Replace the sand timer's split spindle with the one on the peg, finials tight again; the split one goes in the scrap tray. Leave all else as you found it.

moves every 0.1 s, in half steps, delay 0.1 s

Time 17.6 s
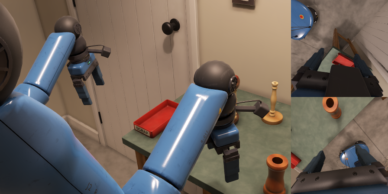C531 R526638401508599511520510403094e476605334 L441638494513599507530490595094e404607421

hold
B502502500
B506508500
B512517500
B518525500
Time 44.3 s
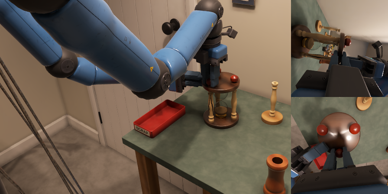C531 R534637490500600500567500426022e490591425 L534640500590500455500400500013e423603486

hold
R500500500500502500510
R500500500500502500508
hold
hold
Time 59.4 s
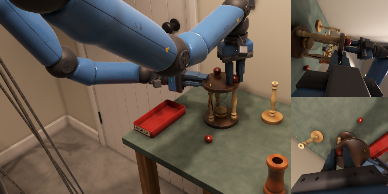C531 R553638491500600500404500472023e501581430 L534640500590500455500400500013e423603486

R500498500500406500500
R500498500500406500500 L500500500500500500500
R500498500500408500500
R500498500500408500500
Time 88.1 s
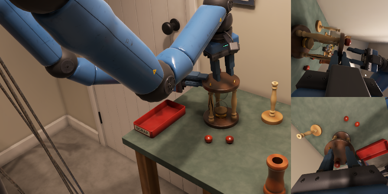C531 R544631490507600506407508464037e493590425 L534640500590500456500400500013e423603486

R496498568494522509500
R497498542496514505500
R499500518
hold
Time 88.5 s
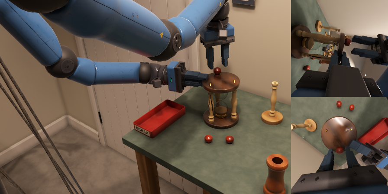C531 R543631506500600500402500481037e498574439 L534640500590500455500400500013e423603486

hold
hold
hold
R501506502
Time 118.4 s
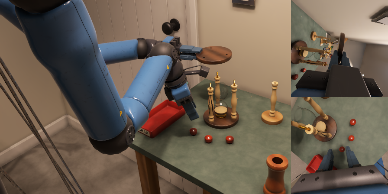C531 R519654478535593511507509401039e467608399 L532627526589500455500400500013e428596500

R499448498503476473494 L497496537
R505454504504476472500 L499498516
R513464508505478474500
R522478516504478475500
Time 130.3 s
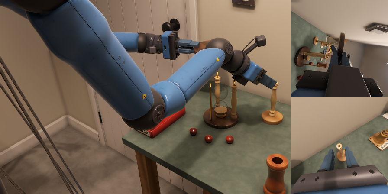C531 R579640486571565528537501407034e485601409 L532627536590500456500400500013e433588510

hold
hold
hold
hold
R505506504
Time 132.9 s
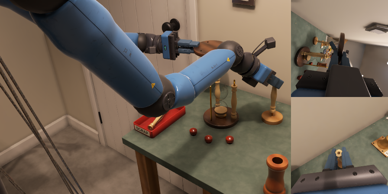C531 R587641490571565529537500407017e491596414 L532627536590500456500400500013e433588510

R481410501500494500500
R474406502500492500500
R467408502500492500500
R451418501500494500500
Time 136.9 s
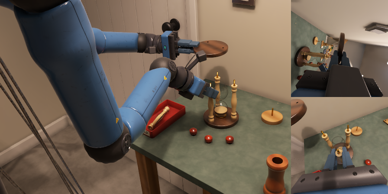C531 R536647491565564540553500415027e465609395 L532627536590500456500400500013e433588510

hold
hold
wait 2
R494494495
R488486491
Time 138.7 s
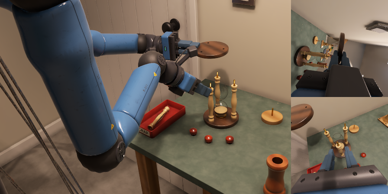C531 R529641486564566538550501413033e462610389 L532627534590500456500400500013e431591507

R462498469496522525500 L502500412
R463500470497524527500 L503500406
R468506477497524527500 L503506413
R477514482496524528500 L502512426
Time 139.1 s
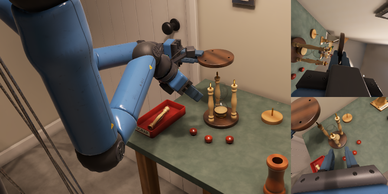C531 R521640480556578527535507407033e462610390 L533627515590500456500400500013e423601491

R487524490496524528500 L503520443
R493532498496524528500 L502528459
R500540500496524528500 L501526477
R505544504496522528500 L500520490
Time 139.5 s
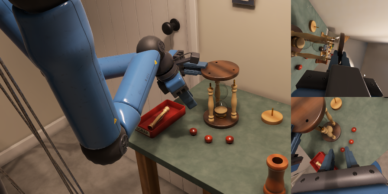C531 R517645477542589516515510402033e464609395 L533632502590500456500400500013e420604484

R508546507495522526500 L500516497
R506546505495524526508 L500514500
R504546505497524527500 L500508500
R500548503497524527500 L500502500
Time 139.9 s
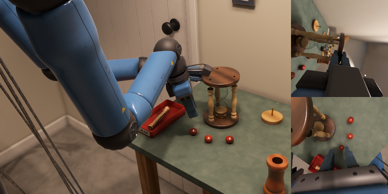C531 R518656478524597506495507400033e470606403 L534636500590500456500400500013e421604484

R497546500496522525500
R496540498498520524500
R494528499499514518500
R497518500498508511500
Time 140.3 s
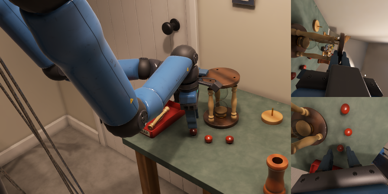C531 R518666479505600501477502403041e475603409 L534636500590500456500400500013e421604484

R498508501
R499502498500502500500
hold
hold
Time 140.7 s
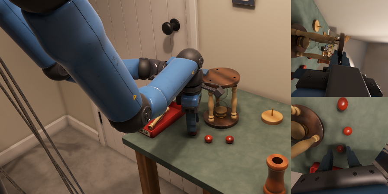C531 R518669479500600500473500404041e477603410 L534636500590500456500400500013e421604484

R500506500 L500506500
R500514500 L500514500
R500522500 L500518500
R500526500 L500518500
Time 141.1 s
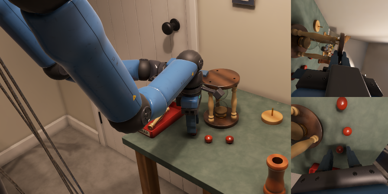C531 R518670479500600500473500404041e477603410 L534638500590500456500400500013e422603485

R499524498
R499518498 L499500498
hold
hold
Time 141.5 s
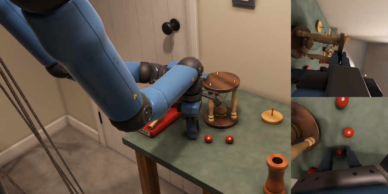C531 R518676478500600500473500404041e477602411 L534640500590500456500400500013e423603486

R500498500500500500460
R500500500500500500460
R500500500500500500460
R499500498500500500461
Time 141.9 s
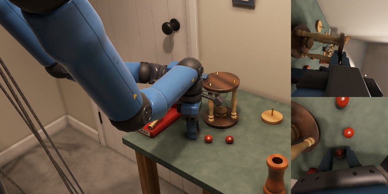C531 R518676478500600500473500404039e477602411 L534640500590500456500400500013e423603486

hold
hold
hold
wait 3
R500488500502496499500
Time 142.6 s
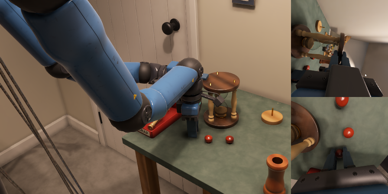C531 R518676478500600500473500404022e477602411 L534640500590500456500400500013e423603486

R501472502503490498500
R501452502505480494500
R502434503507474492500
R505422506507470490500
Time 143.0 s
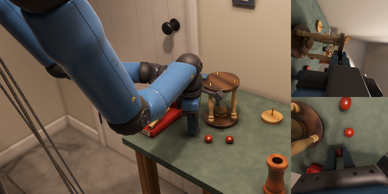C531 R518670479503600503481503402022e476603408 L534640500590500456500400500013e423603486

R508418507507468490500
R507418510507468490500
R507418510510468490500
R508420511510466490500
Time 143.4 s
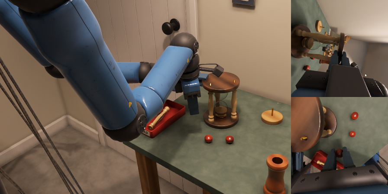C531 R519652480509599510505510401022e474605406 L534640500590500456500400500013e423603486

R512426513507466490500
R519436523506468491500
R525450531502468493500
R531462539494470499500
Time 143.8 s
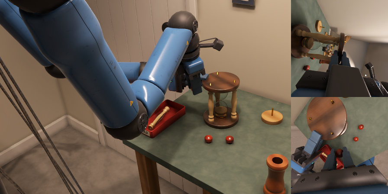C531 R522636484513597519532515406022e475604407 L534640500590500456500400500013e423603486

R539476546486472505500
R548488554483470508500
R554498560482470506500
R553500558482474506500
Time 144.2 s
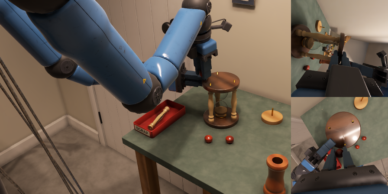C531 R531630494506599513553508415022e486595422 L534640500590500456500400500013e423603486

R546500553484476505500
R536500538490482503500
R522500523494488502500
R510500510
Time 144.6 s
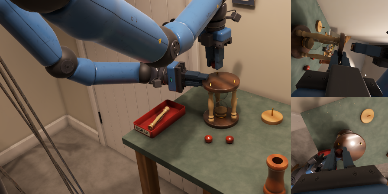C531 R541630505500600501567501426022e497576438 L534640500590500456500400500013e423603486

R502498503
hold
hold
R498510501
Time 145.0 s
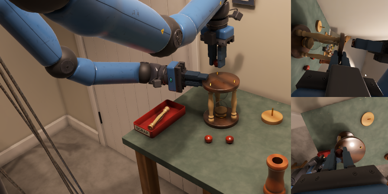C531 R543630507500600500569500428022e499573440 L534640500590500456500400500013e423603486

R500522500
R500524500
R500522500
R499518498
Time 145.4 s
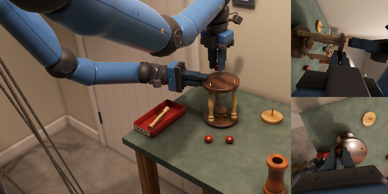C531 R543634507500600500569500427022e499573440 L534640500590500456500400500013e423603486

R499514498
hold
R500502500500506500500
R500502500500546500500
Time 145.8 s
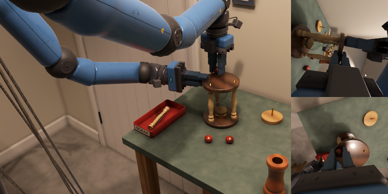C531 R543637507500600500569500427022e499573440 L534640500590500456500400500013e423603486

R500502500500588500500 L500500500
R500502500500604500500
R500502500500608500500
R500502500500610500500
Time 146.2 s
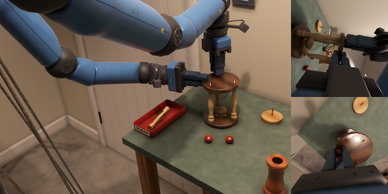C531 R543637507500600500521500402022e499572440 L533640500590500456500400500013e423603486

R500502500500610500500
R500502500500610500500
R500502500500608500500
R500502500500608500500
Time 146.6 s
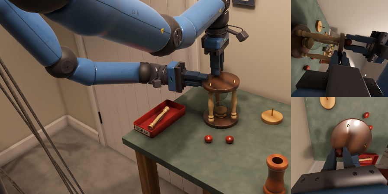C531 R543637507500600500442500419022e499573440 L533640500590500456500400500013e423603486

R500502500500610500500
R500502500500610500500
R500502500500608500500
R500502500500608500500
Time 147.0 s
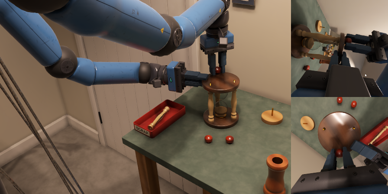C531 R543637507500600500401500488022e499572440 L533640500590500456500400500013e423603486

R500502500500610500500
R500502500500610500500
R500502500500610500500
R500502500500610500500
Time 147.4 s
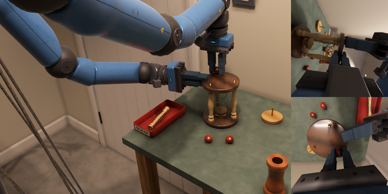C531 R543637507500600500424500566022e499572440 L533640500590500456500400500013e423603486

R500502500502608499500
R500502500502608499500
R500502500500610500500
R500502500501610502500
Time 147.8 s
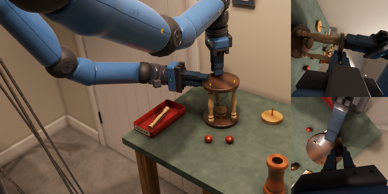C531 R543637507501600500498500600022e498573440 L533640500590500456500400500013e423603486

R500502500501608502500
R500502500500608500500
R500502500500608500500
R500502500500608500500
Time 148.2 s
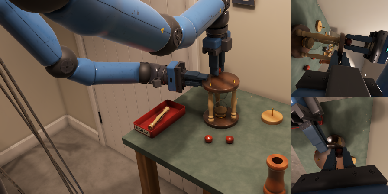C531 R543637507500600500573500569022e499572440 L533640500590500456500400500013e423603486

R500502500500610500500
R500502500500610500500
R500502500500600500500
R500502500500562500500
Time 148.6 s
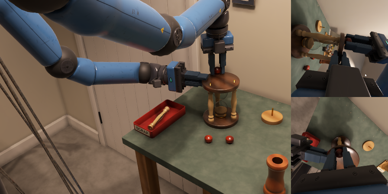C531 R543637507500600500600500492022e499572440 L533640500590500456500400500013e423603486

R500502500500522500500
hold
hold
R500502500500500500510
